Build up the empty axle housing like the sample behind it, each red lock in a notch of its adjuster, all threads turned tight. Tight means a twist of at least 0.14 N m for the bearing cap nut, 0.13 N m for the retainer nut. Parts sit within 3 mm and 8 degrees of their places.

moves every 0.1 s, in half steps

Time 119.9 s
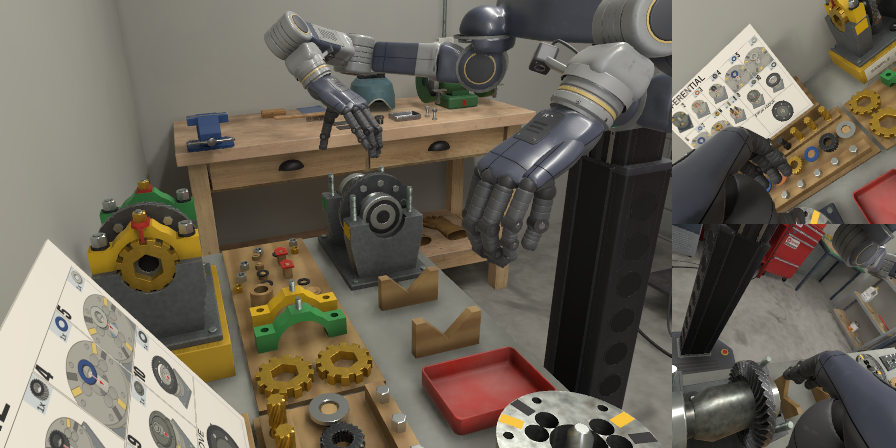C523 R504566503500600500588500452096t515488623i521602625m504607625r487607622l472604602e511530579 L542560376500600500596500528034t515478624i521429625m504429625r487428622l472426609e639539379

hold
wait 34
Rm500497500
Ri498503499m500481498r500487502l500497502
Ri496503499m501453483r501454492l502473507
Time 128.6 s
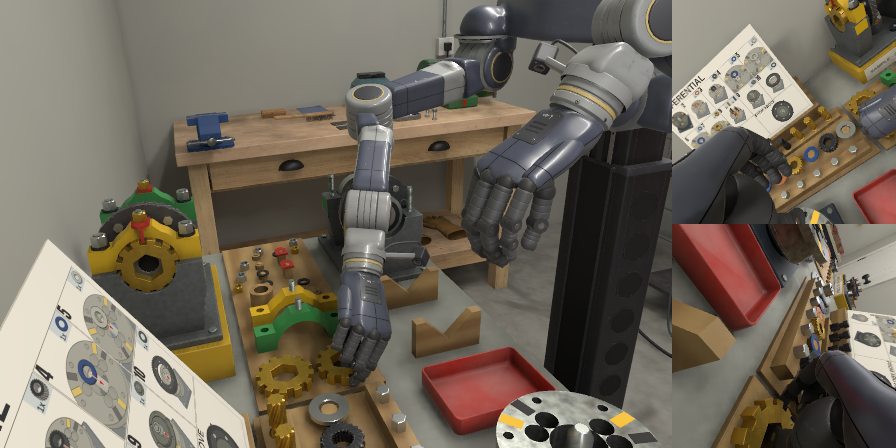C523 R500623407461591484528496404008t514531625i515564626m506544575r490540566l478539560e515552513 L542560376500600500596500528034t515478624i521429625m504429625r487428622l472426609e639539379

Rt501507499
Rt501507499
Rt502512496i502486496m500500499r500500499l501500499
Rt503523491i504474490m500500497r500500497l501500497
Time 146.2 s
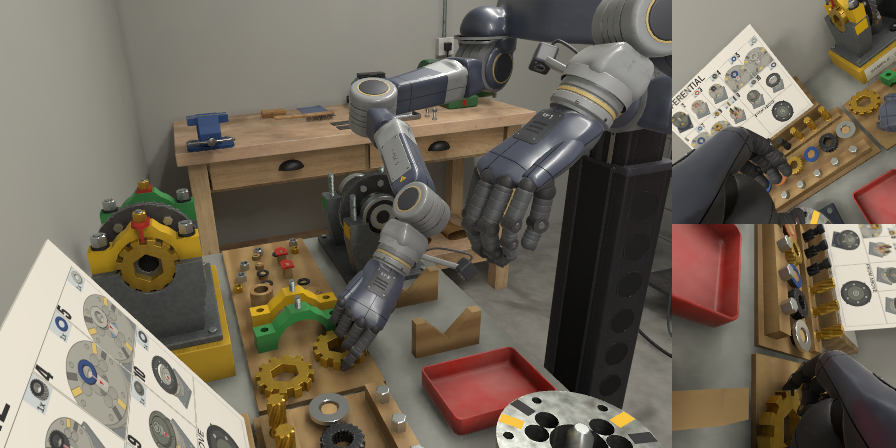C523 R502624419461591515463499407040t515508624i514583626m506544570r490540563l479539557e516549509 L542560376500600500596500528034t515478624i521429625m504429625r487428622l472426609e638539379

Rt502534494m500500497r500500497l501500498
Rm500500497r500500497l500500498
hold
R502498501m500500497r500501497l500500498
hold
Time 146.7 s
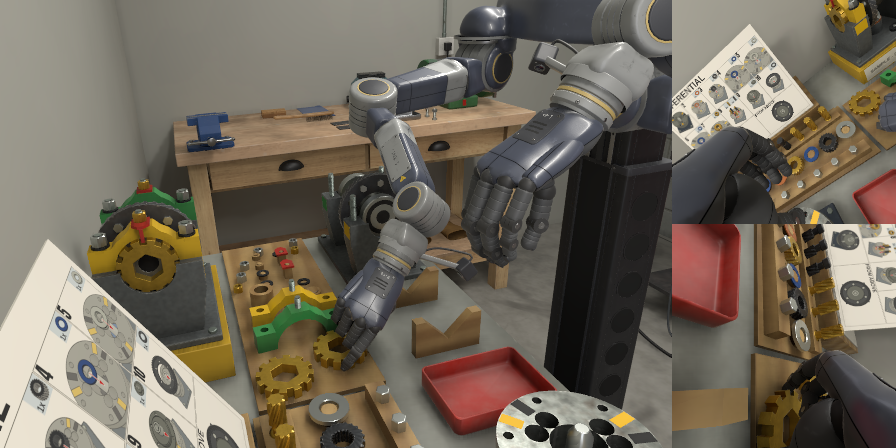C523 R502624419460591515463499407040t516508625i515583626m506544566r490540559l479540553e516549509 L542560376500600500596500528034t515478624i521429625m504429625r487428622l472426609e638539379

R502494501m500500497l500501498
R502492501
R500488503m500501499r499501499
R500484503
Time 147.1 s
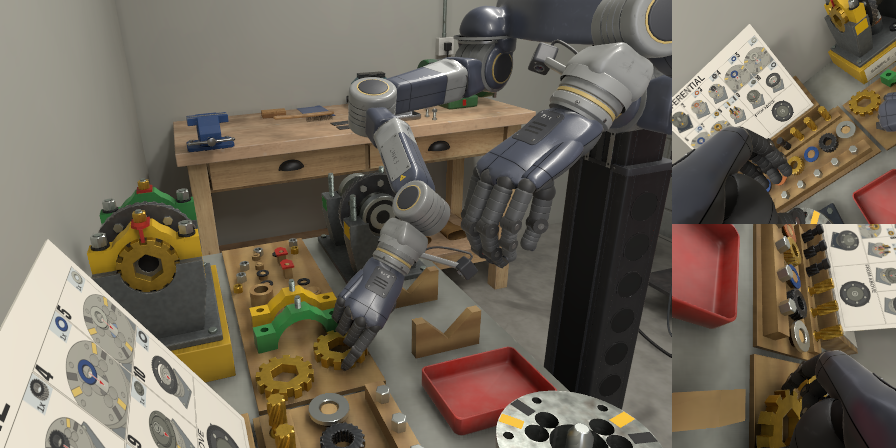C523 R502623419461591515463499407040t516508625i516583626m506544563r490541557l478541552e516548509 L541560376500600500596500528034t515478624i521429625m504429625r487428622l472426609e638539379

R500480503r500502499l500501499
R503480503
R503478503
R502478501
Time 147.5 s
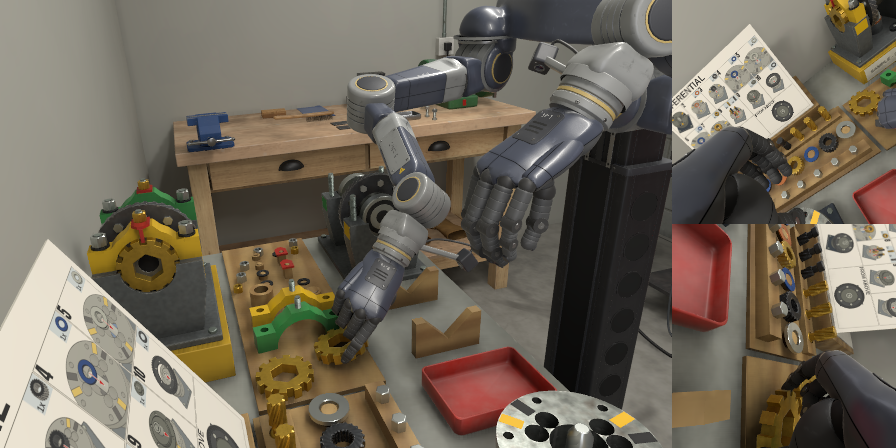C523 R502619419461591515463499407040t517508625i516583626m506545563r490543556l478542551e516547510 L541560376500600500596500528034t515478624i521429625m504429625r487428622l472426609e639539379

R500480503
R502484504
R503486503
R502488501
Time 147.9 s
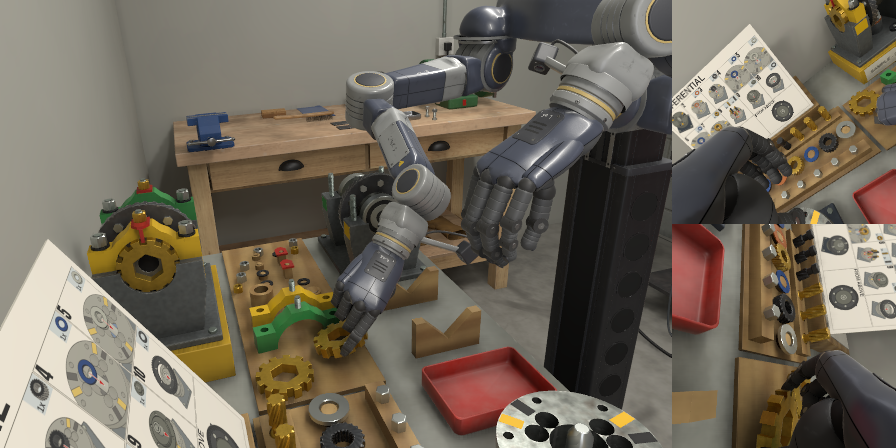C523 R502617419461591515463499407040t517508625i516583626m506545563r490543556l478542551e515545510 L541560376500600500596500528034t515478624i521429625m504429625r487428622l472426609e639539379

hold
hold
hold
R503478503e500484497
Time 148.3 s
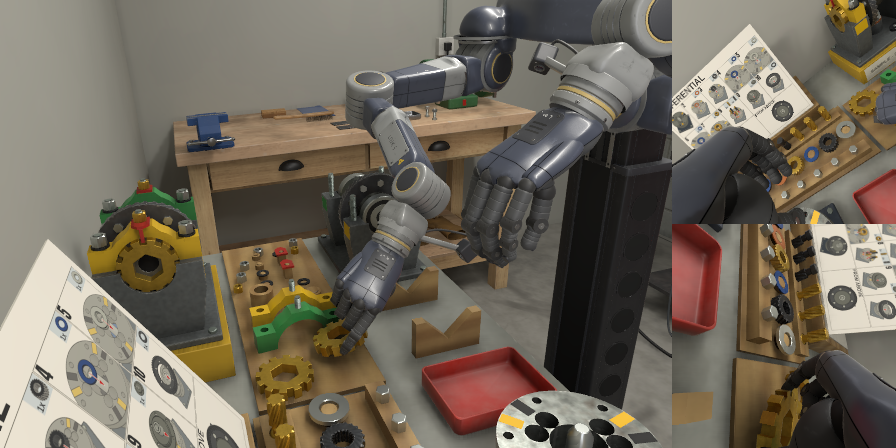C523 R501616419461591515463499407040t517508625i516583626m506545563r490543556l478542551e515545510 L541560376500600500596500528034t515478624i521429625m504429625r487428622l472426609e639539379

R503458503e497476500
R502448504e496476502
R503446505e496474505
R502436517e489462514
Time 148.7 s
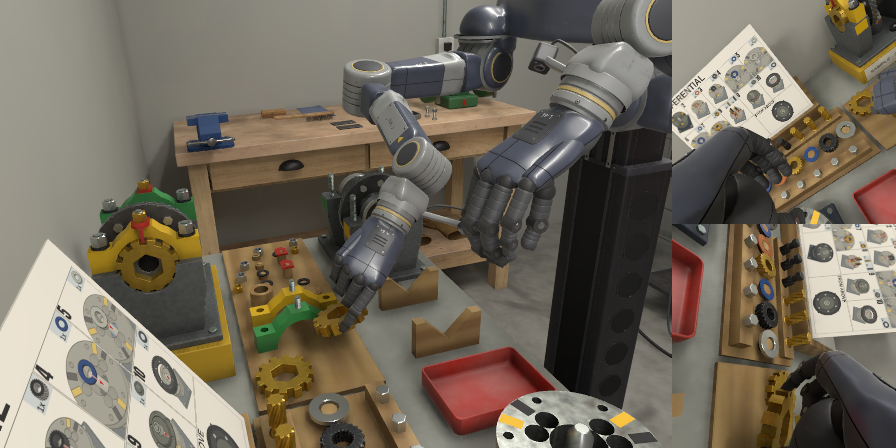C523 R502605420461591515463499407040t517508625i516583626m506545563r490543556l478542551e514540511 L541560376500600500596500528034t515478624i521429625m504429625r487428622l472426609e639539379

R500428531e484460528
R500426550e480456543
R502426564e478454555
R503432575e479458563
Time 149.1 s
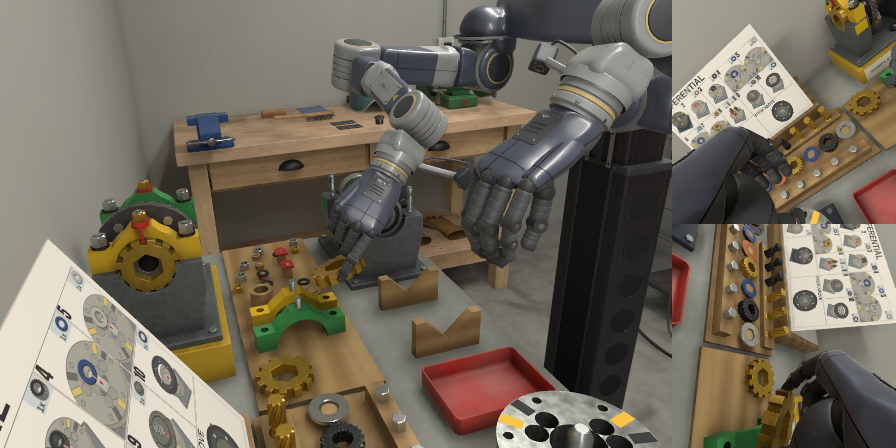C523 R502591429461591515463499407040t517508625i516583626m506545563r490543556l478542551e509530521 L541560376500600500596500528034t515478624i521429625m504429625r487428622l472426609e639539379

R503436581e482458568
R502440582e487460572
R502444585e490464578
R503448588e495468581
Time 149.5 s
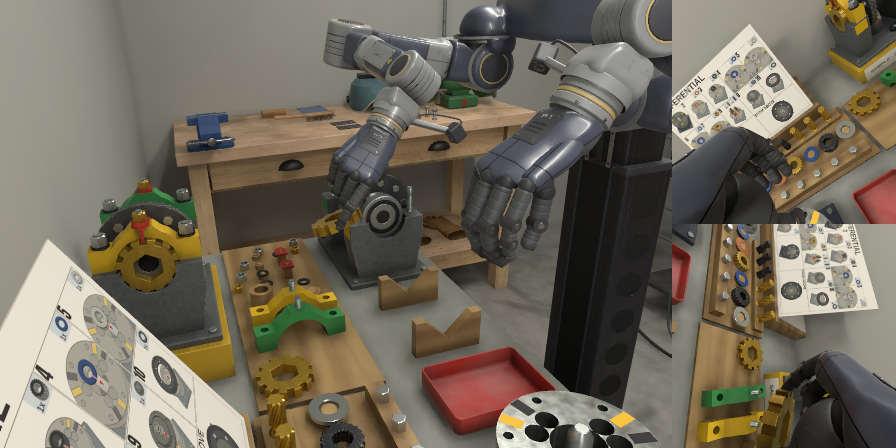C523 R502577449460591514463499407040t517508625i516583626m506545563r490543556l478542551e506521538 L541560376500600500596500528034t515478624i521429625m504429625r487428622l472426609e639539379

R503450588e501468584
R501454587498504496500e506474583
R499458582498508490500e509482586
R499462577494514482500e512494583
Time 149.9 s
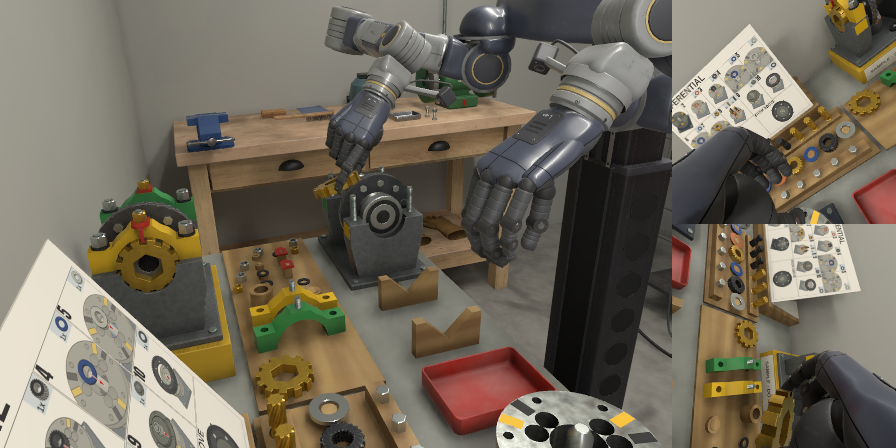C523 R502568467466593514459499409040t517508625i516583626m506545563r490543556l478542551e508516558 L542560376500600500596500528034t515478624i521429625m504429625r487428622l472426609e639539379

R498466571489520475500e514504584
R497468570486522473500e518512585
R497470573485522472500e524518587
R498472574483522473500e526532584
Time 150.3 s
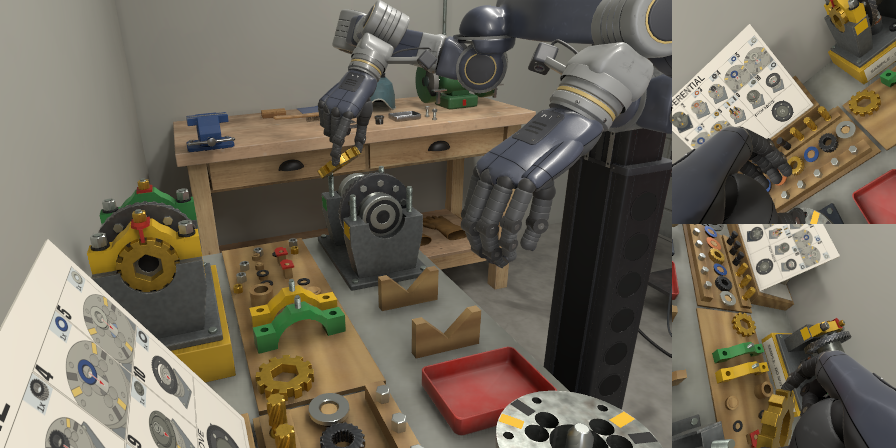C523 R502562482487599507445499416040t517508625i516583626m506545563r490543556l478542551e512518577 L541560376500600500596500528034t515478624i521429625m504429625r487428622l472426609e639539379

R498474574482522475500e526556579
R498478574482520475500e531564575
R499480577482520478500e541556573
R499482577481522479500e551548573
